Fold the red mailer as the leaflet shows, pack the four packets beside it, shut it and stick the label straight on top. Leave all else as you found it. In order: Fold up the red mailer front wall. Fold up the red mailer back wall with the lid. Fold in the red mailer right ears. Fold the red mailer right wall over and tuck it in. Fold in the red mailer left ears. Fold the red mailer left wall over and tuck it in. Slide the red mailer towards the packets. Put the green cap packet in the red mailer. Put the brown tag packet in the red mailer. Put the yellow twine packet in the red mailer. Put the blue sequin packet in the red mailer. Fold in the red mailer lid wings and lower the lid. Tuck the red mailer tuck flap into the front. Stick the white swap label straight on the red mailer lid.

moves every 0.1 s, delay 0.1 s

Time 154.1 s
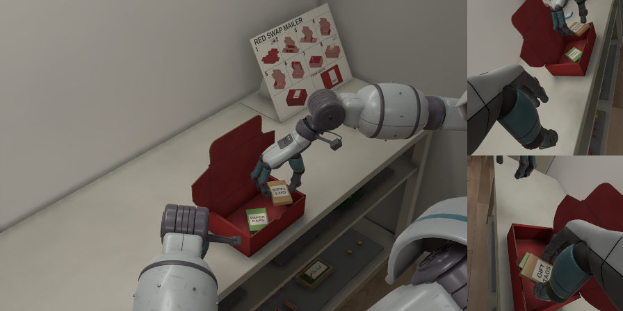C537 R523757554501600499401501485046t521523653i530589655m506590655e663712572 L474751485494600502503502400061t521482653i530402655m506401654e475713346

R472526500
R489540507
R498546506500500501500
R501539502
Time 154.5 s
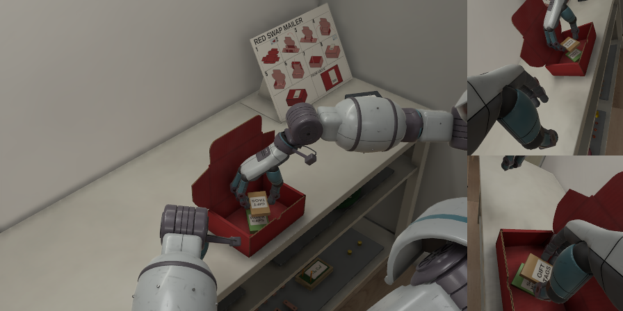C537 R512767554501600500401501489046t521523653i530589655m506590655e650718570 L474751485494600502503502400061t521482653i530402655m506401654e475713346

R502528501
R501514500
R501507501
hold
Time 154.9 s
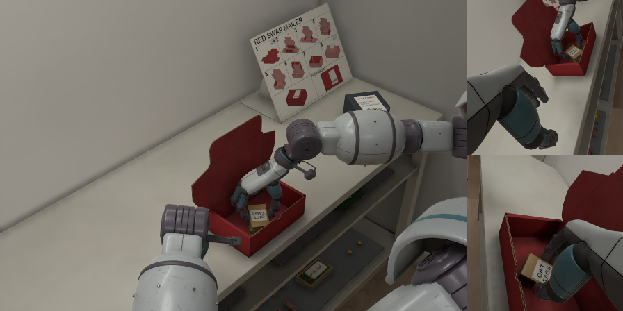C537 R513778554501600500401501489046t521523653i530589655m506590655e651723567 L474751485494600502503502400061t521482653i530402655m506401654e475713346

hold
hold
Rt500504500i500497500
Rt500501500i500499500m500499500
Rt500499500i500501500m500501500
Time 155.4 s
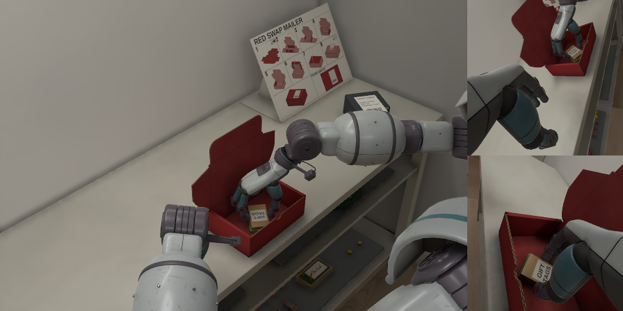C537 R513778554501600500401501489046t521523653i530589655m506590655e651723567 L474751485494600502503502400061t521482653i530402655m506401654e475713346

hold
Rt500499500i500501500m500502500
Rt500499500i500502500
Rt500496500i500504500m500504500
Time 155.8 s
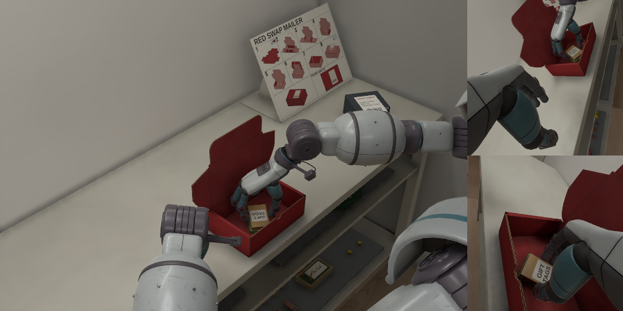C537 R513778554501600500401501489049t521521653i530591655m506591655e651723567 L474751485494600502503502400061t521482653i530402655m506401654e475713346

Rt500493500i500509500m500508500
Rt500491500i500511500m500511500
Rt500490500i500512500m500511500
Rt500489500i500511500m500511500
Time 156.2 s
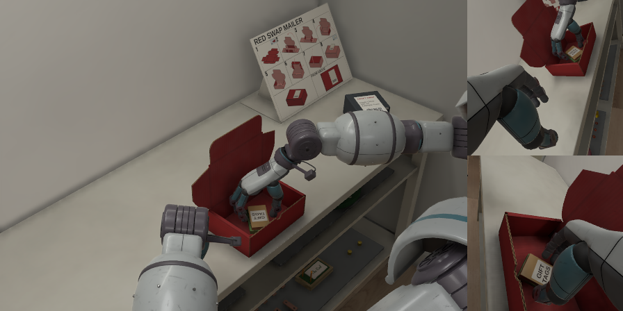C537 R513778554501600500401501489063t521515653i530599655m506599655e651723567 L474751485494600502503502400061t521482653i530402655m506401654e475713346

Rt500490500i500510500m500510500
Rt500495500
hold
hold
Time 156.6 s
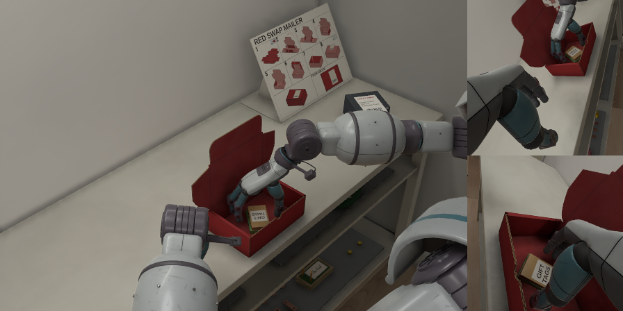C537 R513778554501600500401501489087t521504654i530612655m506612655e651723567 L474751485494600502503502400061t521482653i530402655m506401654e475713346

R500499500
hold
hold
R500499500
R500497500
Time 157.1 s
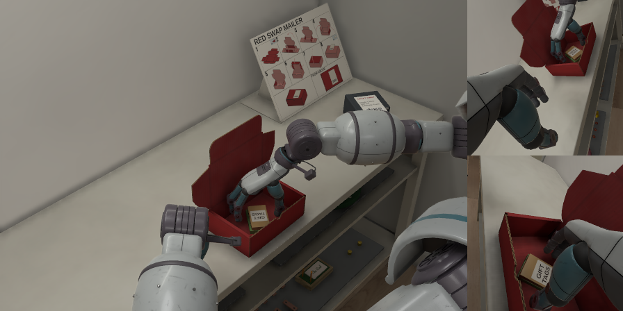C537 R513777554501600500401501489088t521504653i530612655m506613655e651723567 L474751485494600502503502400061t521482653i530402655m506401654e475713346

R500489500
R501471500e500487508
R505455503500501500500e503480511
R515450509500503500500e514476512
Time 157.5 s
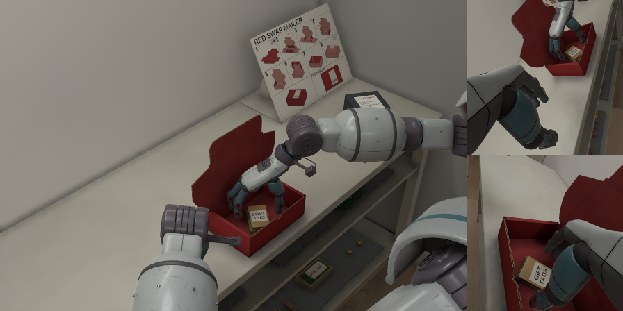C537 R513772554500600500401500489088t521504653i530612655m506613655e651721568 L474751485494600502503502400061t521482653i530402655m506401654e475714346

R528455515500505500500
R542462524500507500500
R550466530499509500500
R550469534499510500500
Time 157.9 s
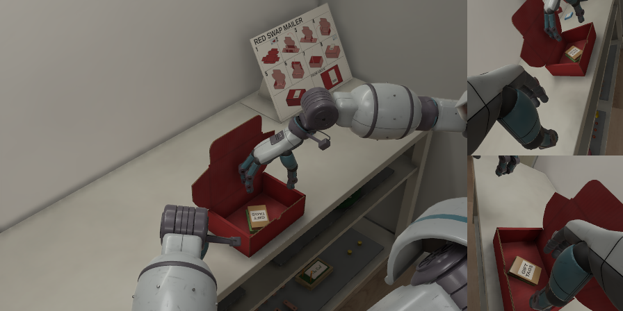C537 R523754559500600501400500496088t521504653i530613655m506613655e661711572 L474751485494600502503502400061t521482653i530402655m506401654e475713346

R546470537499509499500
R540471542500509499500e539471501
R533471547500509499500e532472501
R525472551500510499500e521477501
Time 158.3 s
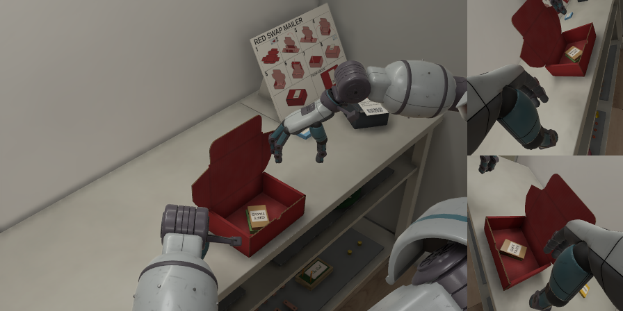C537 R542741574500600500400500509088t521504653i530613655m506613655e681701573 L474751485494600502503502400061t521482653i530402655m506401654e475713346

R516475553500509500500
R502481554500509500500
R488488554500509500500
R473494553500510499500
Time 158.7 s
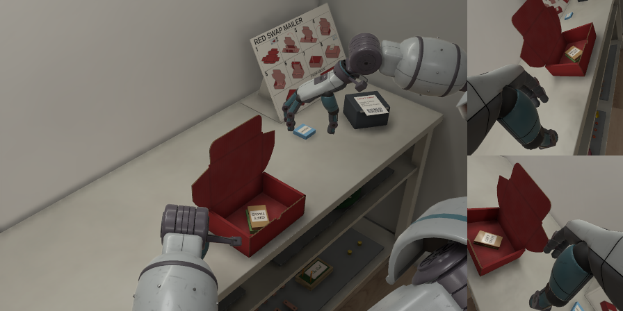C537 R549731595500600500402500522088t521504653i530612655m506613655e686694573 L474751485494600502503502400061t521482653i530402655m506401654e475713346

R464501551501510499500
R460510547501510500500e452508507
R462520543501509500500e454508505
R465532539502509500500e457512501
